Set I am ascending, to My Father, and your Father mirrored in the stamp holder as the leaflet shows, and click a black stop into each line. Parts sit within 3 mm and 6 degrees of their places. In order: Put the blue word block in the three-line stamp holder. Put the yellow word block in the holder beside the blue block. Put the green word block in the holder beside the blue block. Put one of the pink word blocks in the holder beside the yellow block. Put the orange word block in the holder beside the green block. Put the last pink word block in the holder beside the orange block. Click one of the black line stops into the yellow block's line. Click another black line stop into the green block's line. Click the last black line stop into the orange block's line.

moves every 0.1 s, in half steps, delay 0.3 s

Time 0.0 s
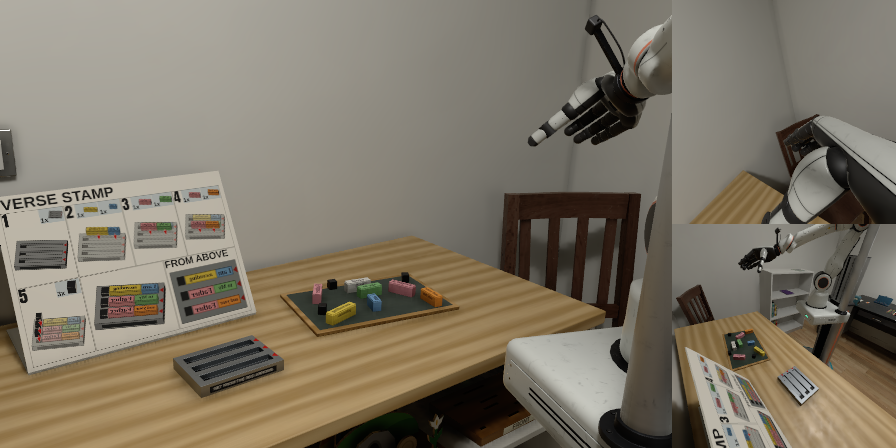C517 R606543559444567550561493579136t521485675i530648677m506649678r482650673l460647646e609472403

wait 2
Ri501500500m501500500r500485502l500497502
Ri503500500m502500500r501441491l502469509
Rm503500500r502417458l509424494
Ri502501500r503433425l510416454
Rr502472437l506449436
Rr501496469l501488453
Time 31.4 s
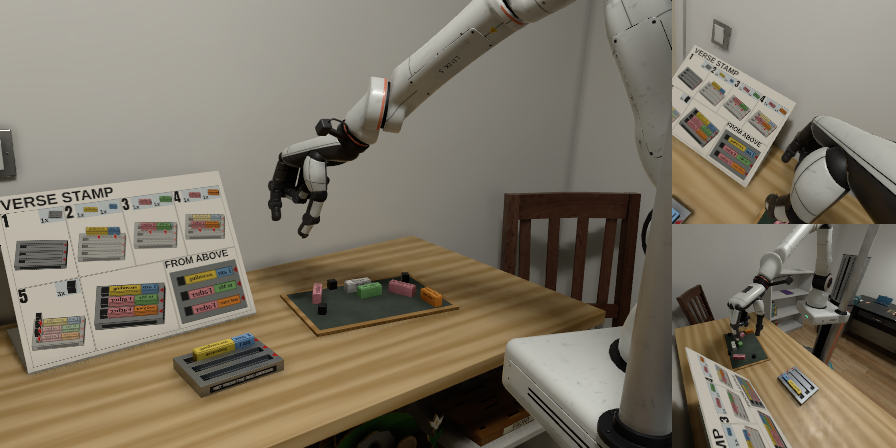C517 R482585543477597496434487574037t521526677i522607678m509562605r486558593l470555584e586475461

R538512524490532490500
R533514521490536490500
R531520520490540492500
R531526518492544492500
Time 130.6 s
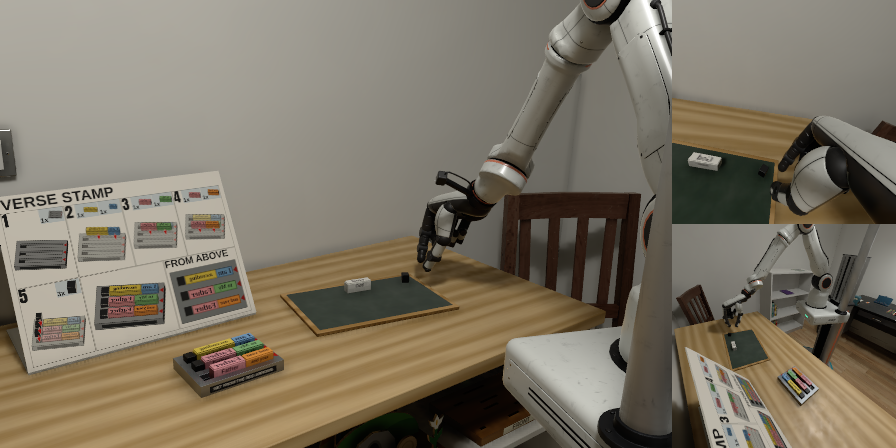C517 R552619580469595500483494598008t521545677i522587678m509562605r486557594l470556585e601482483

R480502504500512500500
R479510505500510500500
R475520508
R479526509
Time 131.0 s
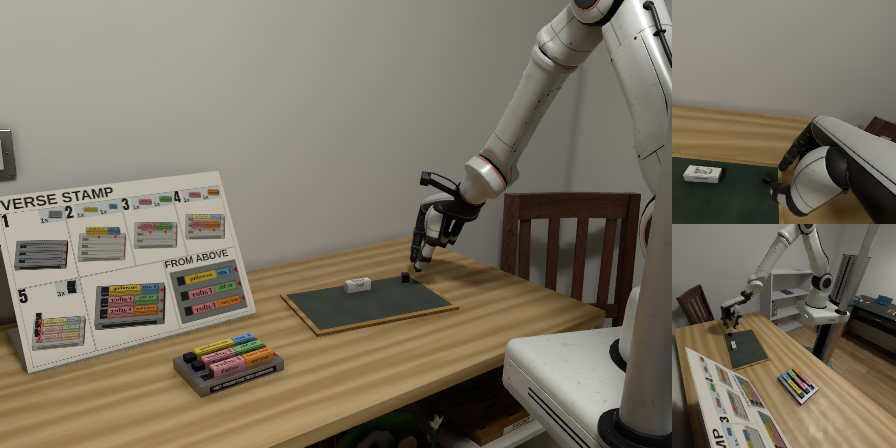C517 R547619582470595504492494599010t521544677i522588678m509562605r486557594l470556585e597483483

R493526504
R500520500
R502514498
R502508498
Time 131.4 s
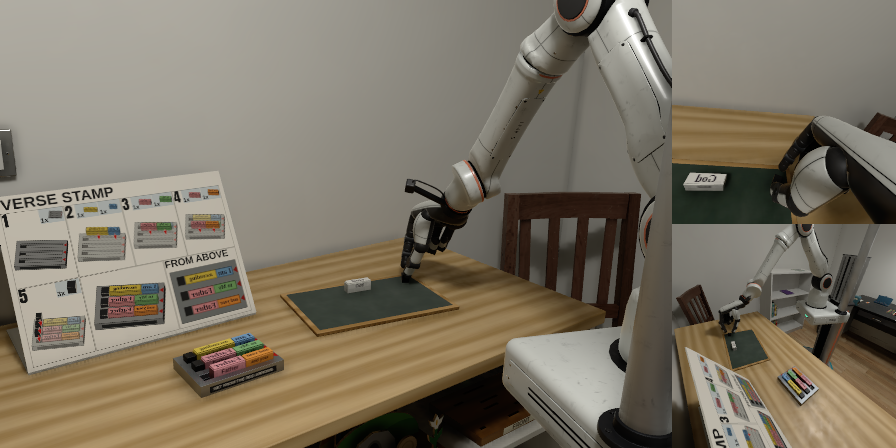C517 R542625584470595504495494600010t521544677i522588678m509562605r486557594l470556585e593486487

hold
hold
R502498500i501500500
Rt500505500i501495500m499500500
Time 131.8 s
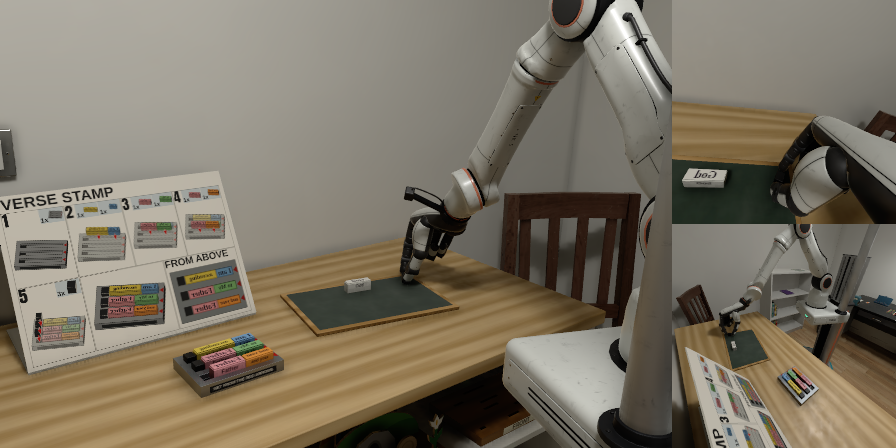C517 R542628583470595505495494600010t521544677i522588678m509562605r486557594l470556585e593488489

hold
Rt500505500m500500501
Rt500506498i500494498m501500499r500500499l501500499
Rt501512496i501487496m501500495r500500496l501500496
Rt501513496i502486495
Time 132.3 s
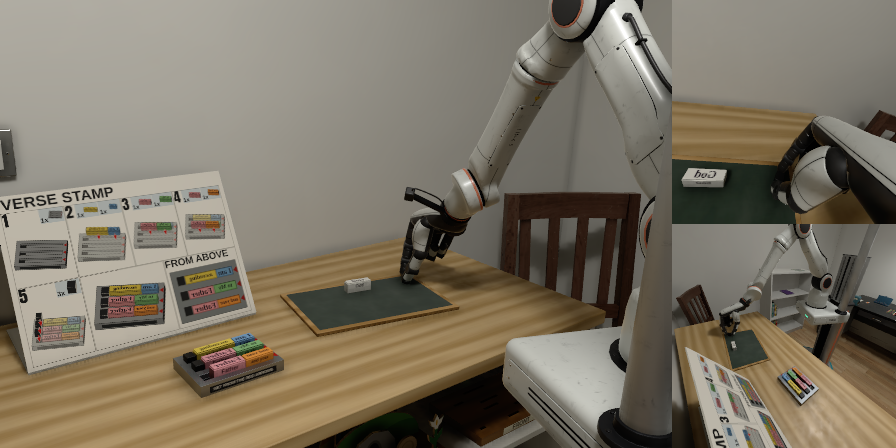C517 R542628584470595505495494600004t521548677i523585679m508562605r486557594l470556585e592488489

Rm500500495r500500496l501501496
Rt501513496m500500496r500500496l501501496
Rm500500496r500500496
Rt502514496m500500496r500501496l500501497
Ri502487496m500500496r500501496l500501497
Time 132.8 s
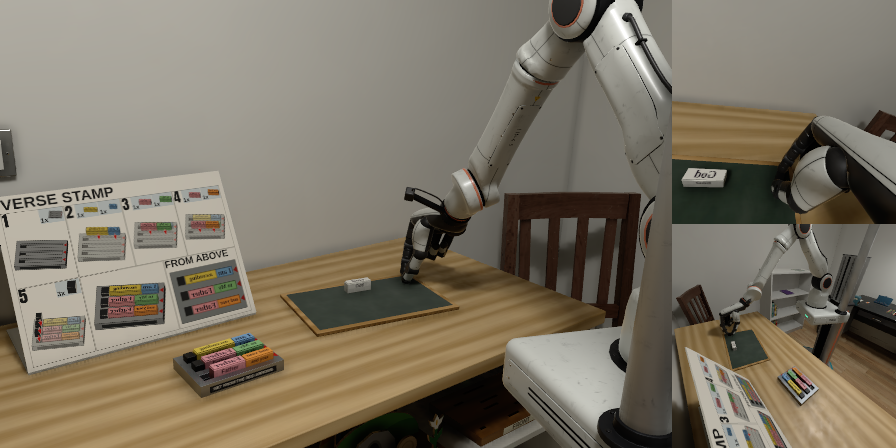C517 R542628584470595505495494600003t521549676i523582678m509562600r486557589l470556580e592488489

Rt502514496m500500496r500501496l500501497
Rm500500496r499501497l500501497
R502498498m500500496r499501497
hold
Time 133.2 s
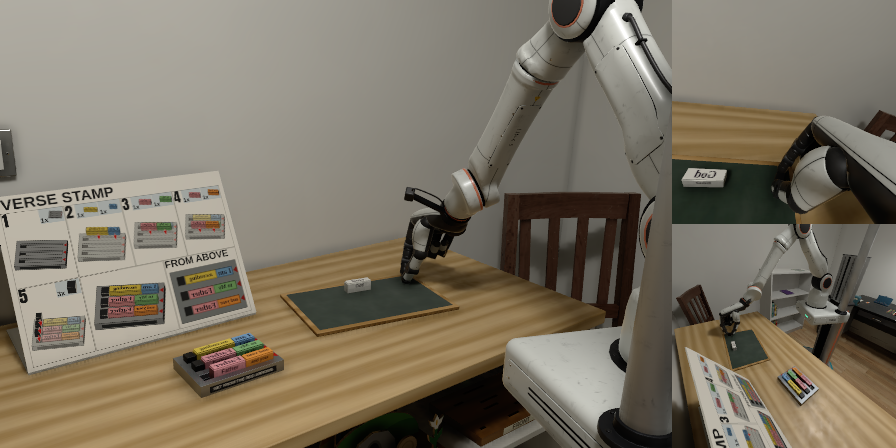C517 R542628584470595505495494600003t521549676i523583678m509563595r486557584l470558576e592488489

Rt501512496i502488496m500501498r500502499l500501499
hold
hold
R502486498r499502499
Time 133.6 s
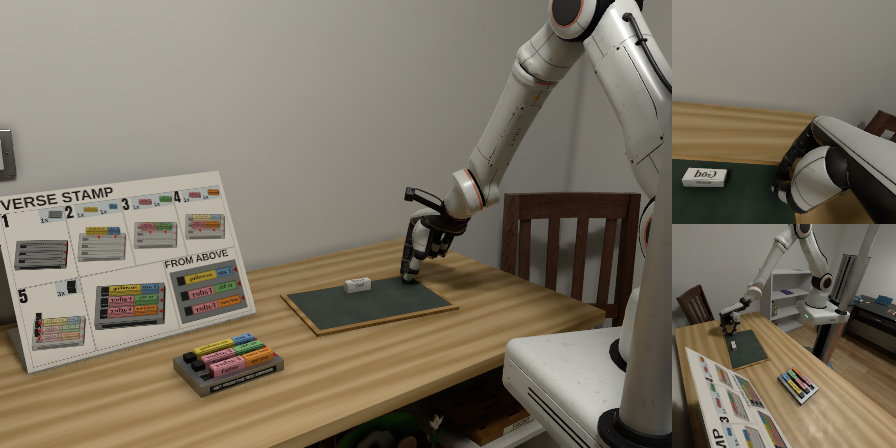C517 R542628583470595505495494600003t521549676i523583678m510563590r486558580l469559573e592488489

R502472498t502514496i502487496
R502460498
R497450495
R477438472506492499500
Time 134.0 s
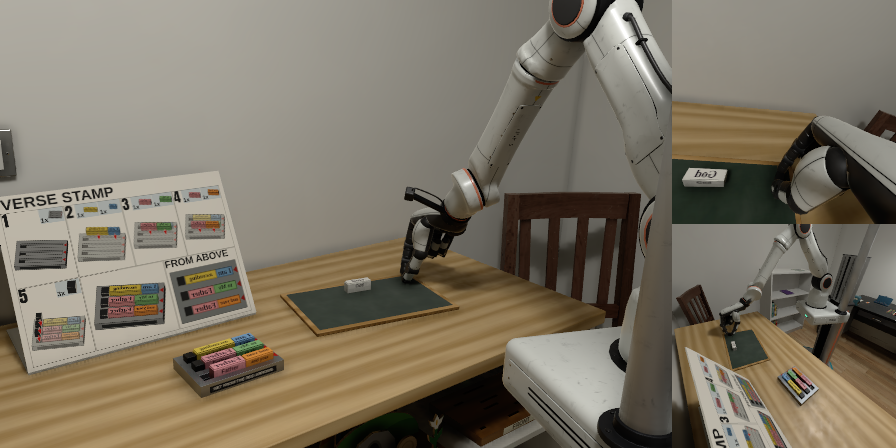C517 R542627583470595505495494600003t521549676i523583678m510564589r486560580l469560572e593487488

R455432446512484497500
R436436422516480497500
R422448409517476494500
R414466400517474494500t501513497i501488496
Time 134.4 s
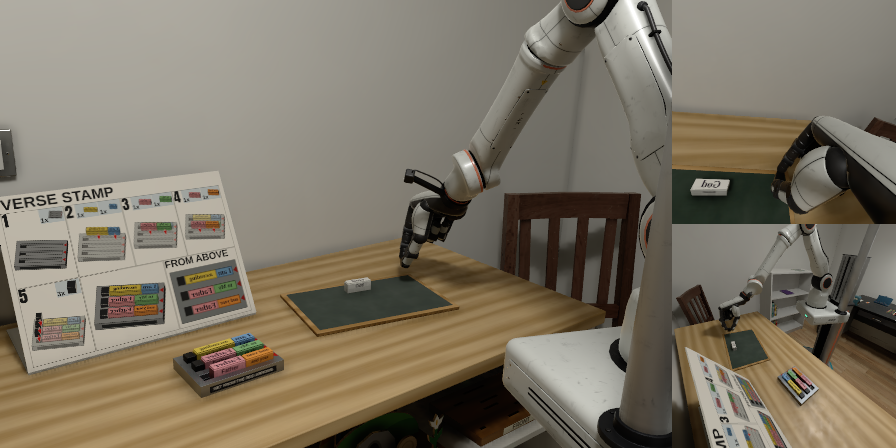C517 R540616581470595506493492599003t521549676i523583678m510564589r485561579l469560572e594482481

R411482395515474495500
R408494391513476493500
R411500393509478494500t502511497i502489497
R411502393505478497500t501510497i501491497
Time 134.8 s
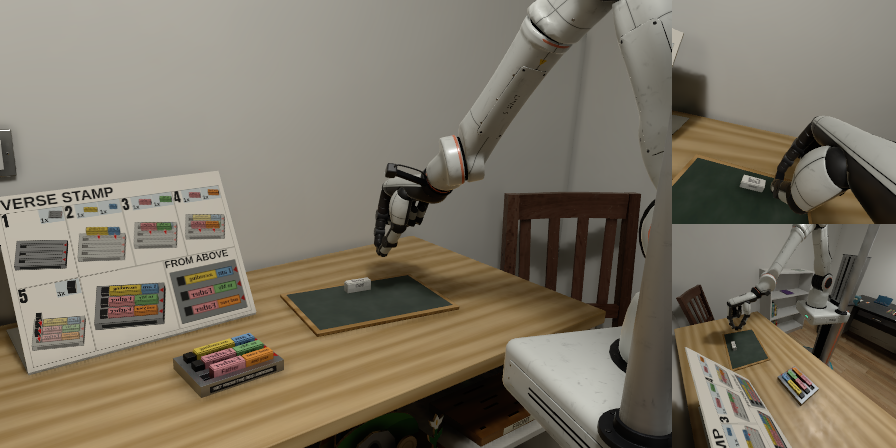C517 R524605563473595514476479595003t521549676i523583678m510564589r485561579l469560572e593475467

R413502392504480499500t501509497i501492497
R417500393500484500500t501507498i501493498
R419496391496486501500
R421494395493486504500t502511497i502489497
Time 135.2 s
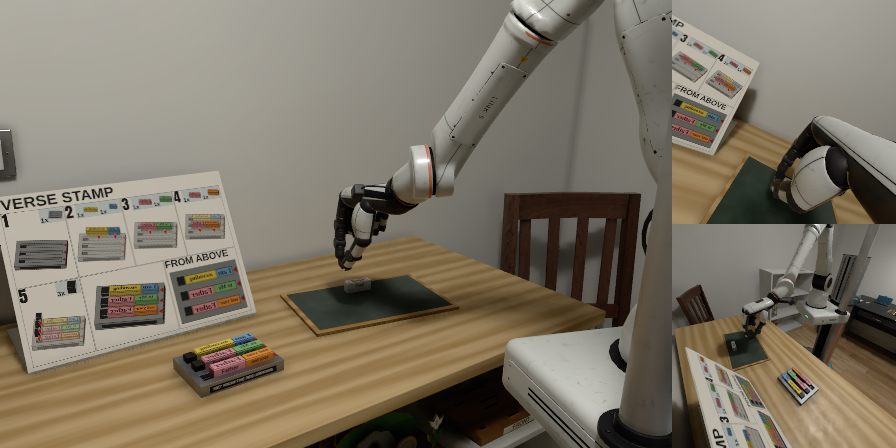C517 R504604541475595518460473587003t521549677i522583678m510564589r485561579l469560572e588473458

R421494393491486504500t501511497
R421496393487488505500
R421500393485490505500t501510497i501490497
R424512396482490504500
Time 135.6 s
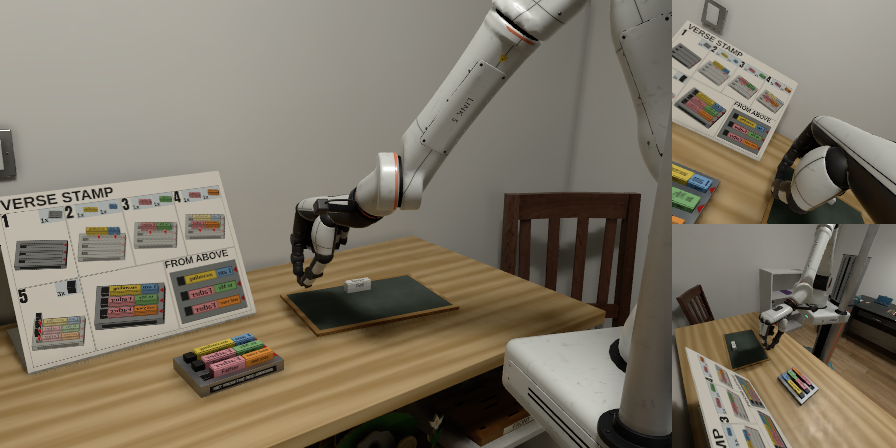C517 R486604518473595515451473583003t521549676i523583678m510564589r485561579l469560572e583473451

R425524400480490502500i501491497
R431536411482490500500
R442544425484492500500t501509498
R459544446487496499500
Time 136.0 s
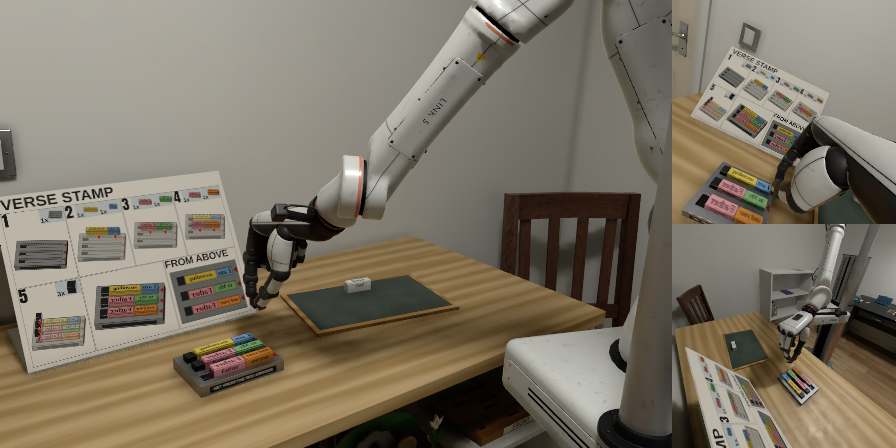C517 R468606494471595504445480581003t521549676i522583678m510564589r485561579l469560572e576475446

R473540461492498500500t501510497i502490497
R482530475494498499500
R491518486
R496508493
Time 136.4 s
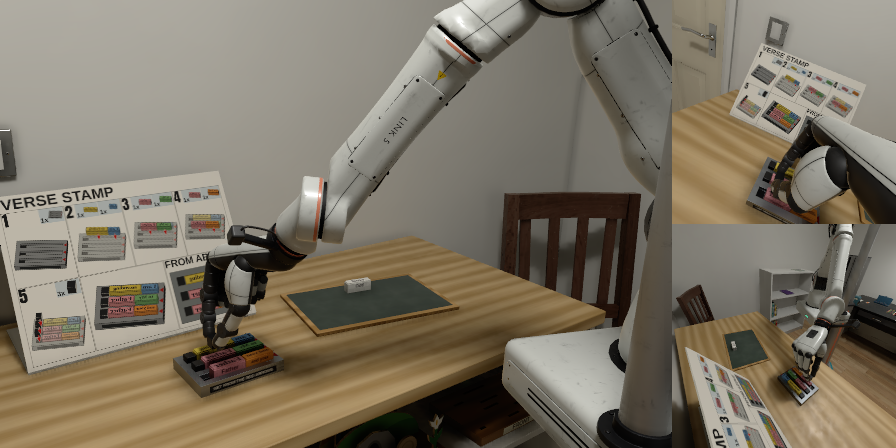C517 R455615477472596492441490580004t521549677i522583678m510564589r485561579l469560572e565481445

hold
hold
R502500500
Rt501511497i501489497
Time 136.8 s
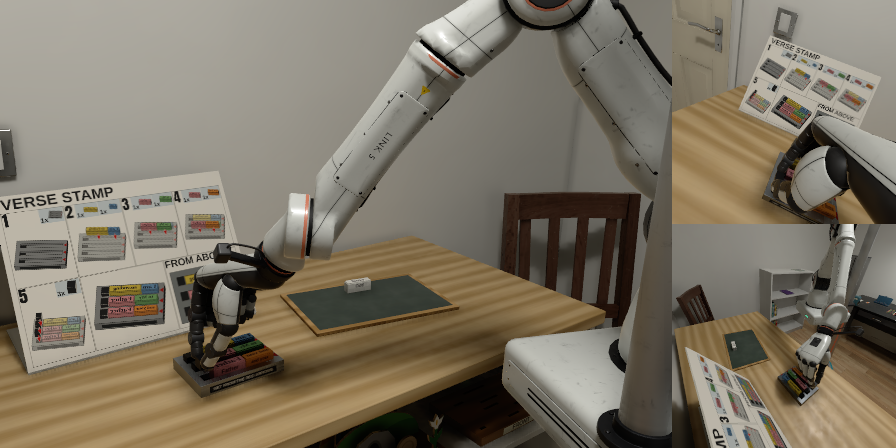C517 R452620473473596489441492580003t521549676i523583678m510564589r485561579l469560572e561484444

hold
hold
Rt501510497i501490497
Rt501509498i501491497
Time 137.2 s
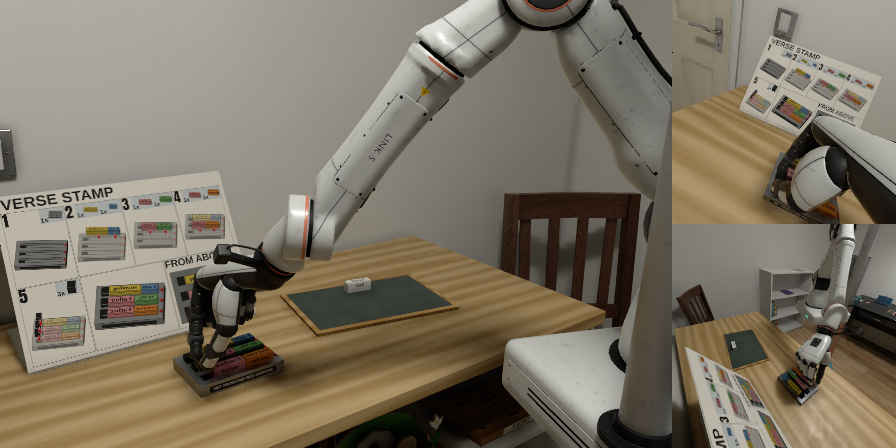C517 R452621472473596489441492580003t521549676i523583678m510564589r485561579l469560572e560484444

R504502501t501508498i501492497
R507508503498500500500i501493498
R507512503t501508498
R507510503t501509498i501491498
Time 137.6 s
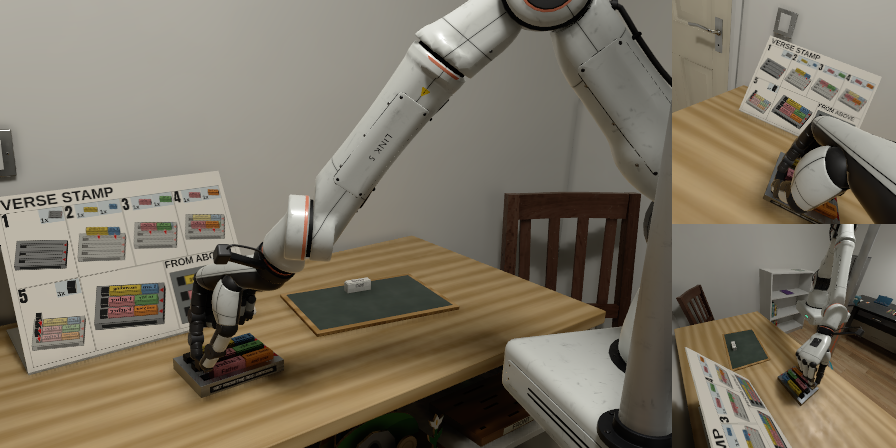C517 R452621472473596489441492580004t521549676i522583678m510564589r485561579l469560572e560484444

hold
R502500502500500502500t501508498i501492498
Rt501506498i501494498
Rt501505498i501495498m500500502r500499501l501499501
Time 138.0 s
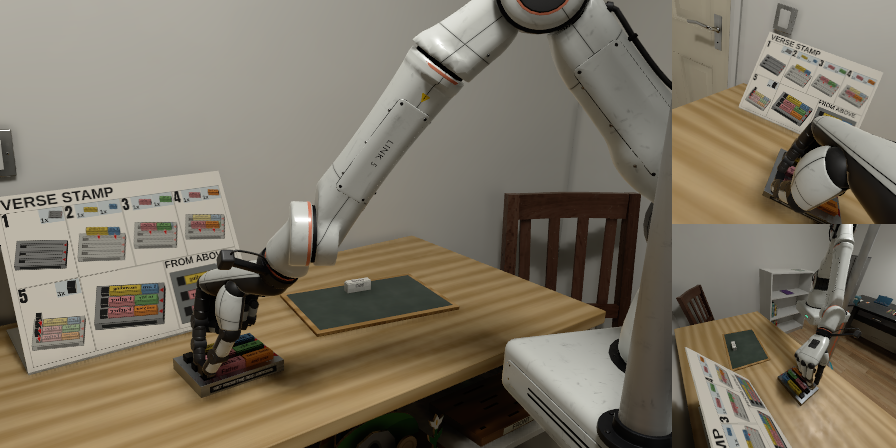C517 R453623473473595488441493580004t521549677i522583678m510564589r485561579l469560572e560485445

Rt501504499i501496499m499499504r500499503l501498503
Rt501505499m499499505r500499504l501498504
Rt501508498i501492498l501499502
Rt501509498i501490497m500501499r500500499l501501499
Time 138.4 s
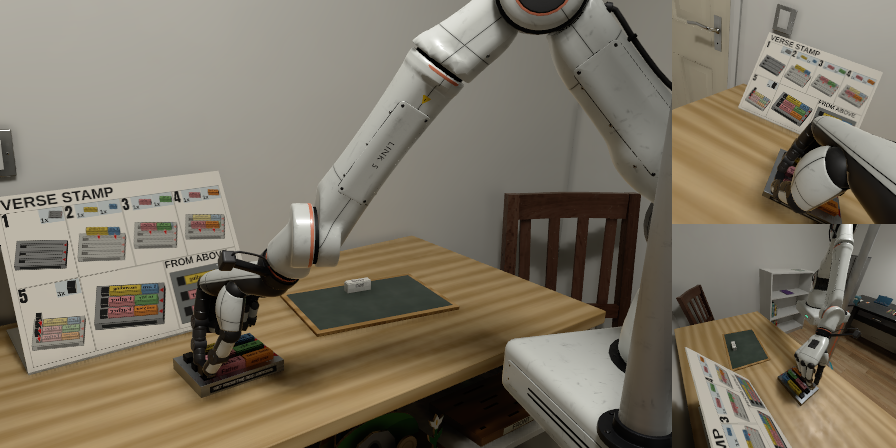C517 R453623473472595488441492580004t521548676i523583678m510563590r485560580l469559573e559485445

Rt501508498i501491497m500501497r500501497l500501498
Rt501507498i501492497m500501497l500501498
Ri501494498
R504498501t501506498l501500500
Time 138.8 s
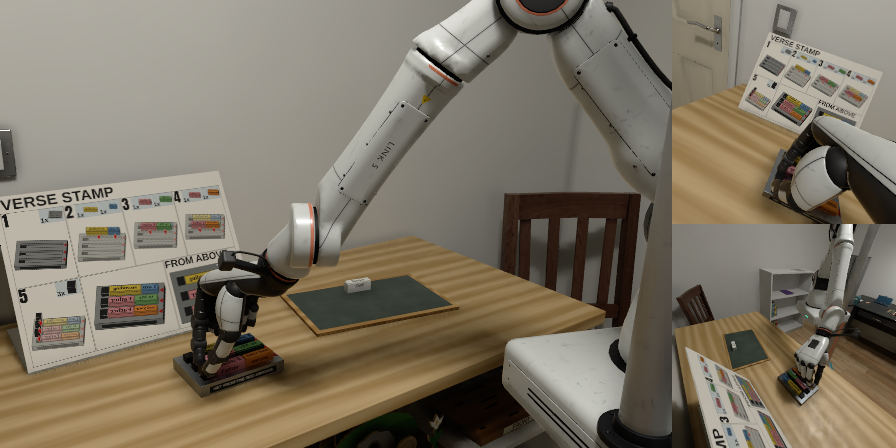C517 R453623473472595488441492580003t521549677i523583678m509563592r486560582l469559574e559485445

Rt501509498i501492498
Rt501511497i501491497l500500499
Ri501489497m500500499r500501499
Ri501490497
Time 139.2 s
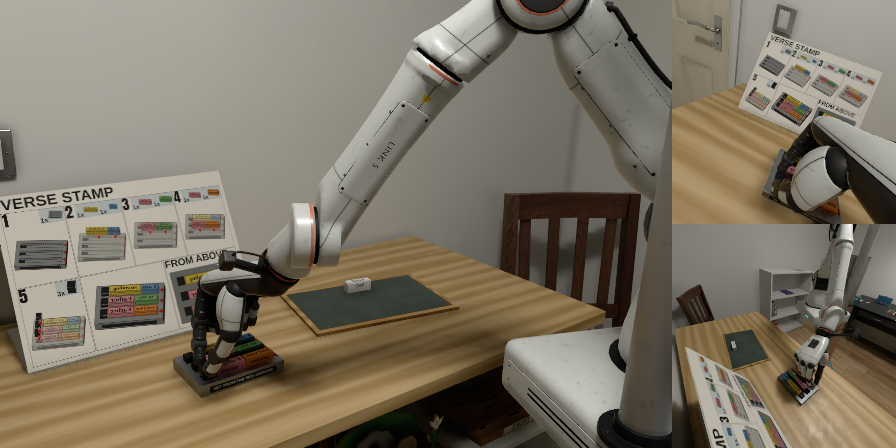C517 R453623473472595488441492580004t521548676i523583678m509564591r486560581l469559574e560485445

R502500500t501509498i501491498m500500499r500501499
R502504502i501492498m500500499
R502506502t500508498i501493498
R502506502t501506498i501494498m500500501
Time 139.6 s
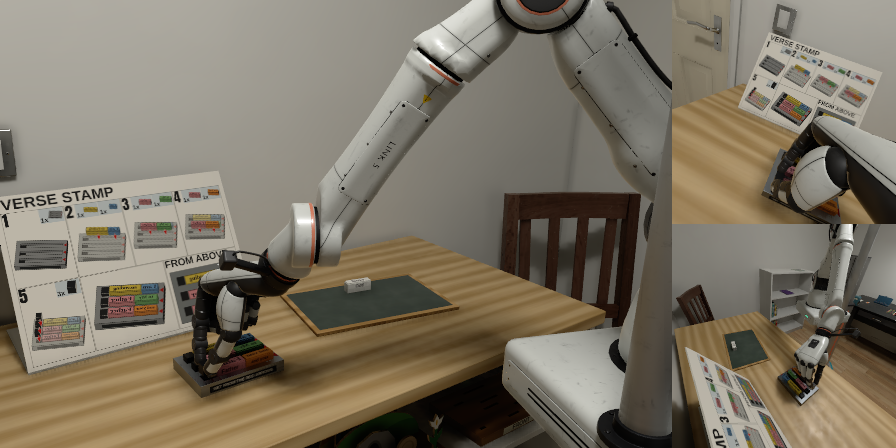C517 R453623473472595488441492580004t521549676i522583678m509564590r486561580l468559573e560485445

R502504500t501505499i501496499m500499503r500499502l501499502
R504504499t501504499m500499504r500498504l501499503
Rt500504499i500497499m500499505r500498505l501499504
R502502500t500504499m500499505r500499504l501499504
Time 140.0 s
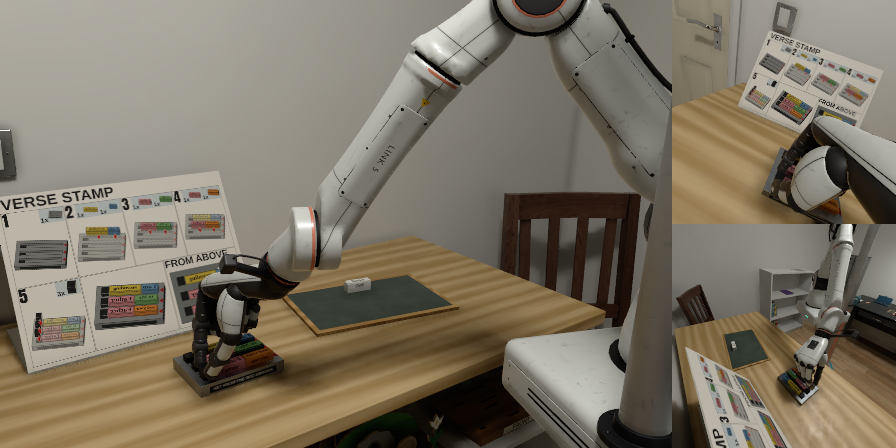C517 R453625473472595488441492580004t521548677i523583678m509564591r486561580l469559573e559486445

Rt500503499i500498499m500499505r500499504l501499504
hold
Rt501506499i501496499
Rt500503500i500498500m500500499r500500499l500500499
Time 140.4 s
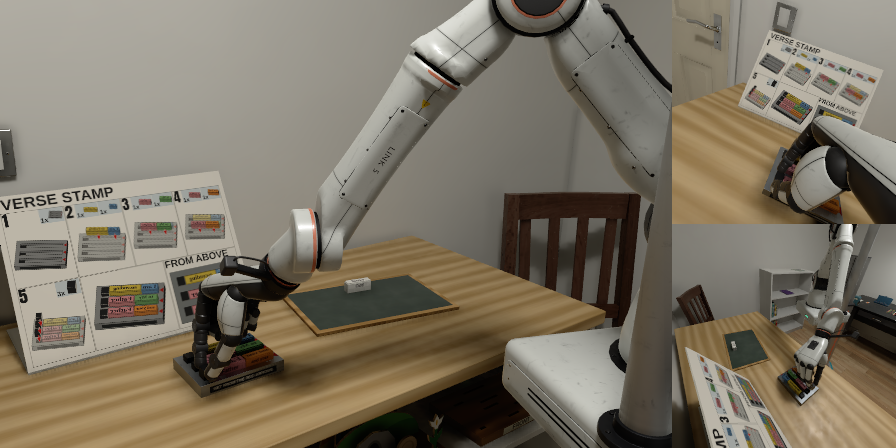C517 R453625473472595488441492580004t521548677i522583678m509562596r486559586l469557578e559486445

Rt500499500i499500500
Ri500501500
Rt500499500i500502500
Rt500498500i499504500
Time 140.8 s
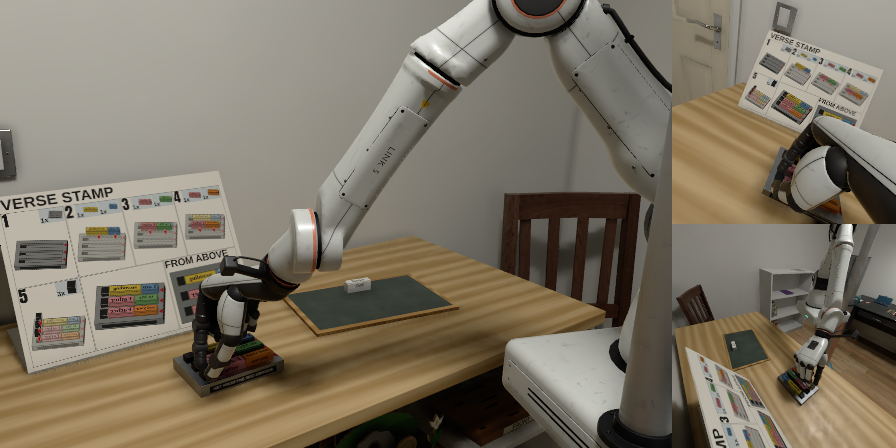C517 R453625473472595488441492580004t521547677i523583678m509562598r486558587l469557579e559486445

Rt500498500i499505500
Rt501496499i499507500
Rt501498500i499508501
Rt500499500i499508501
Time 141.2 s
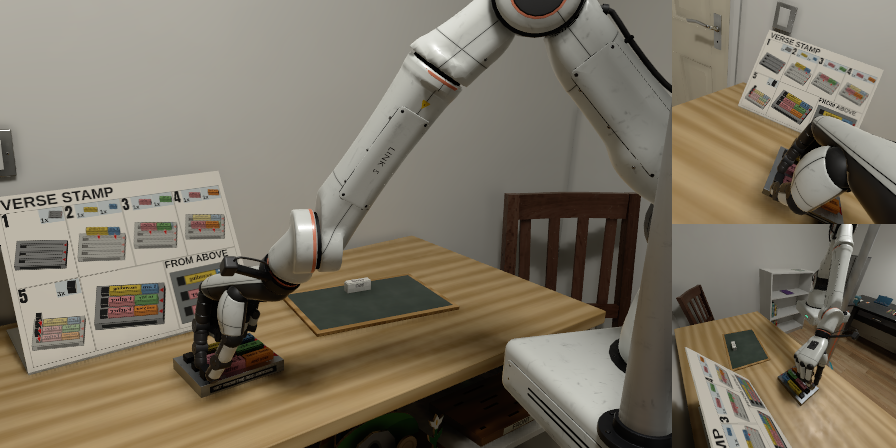C517 R453625473472595488441492580007t521544677i523583678m509562598r486558587l469557578e559486445

Ri499508502
Ri498509502
hold
R498498502i498509502
R498494502i498510502
R498490500505502497500
R495486497514502491500i498510503
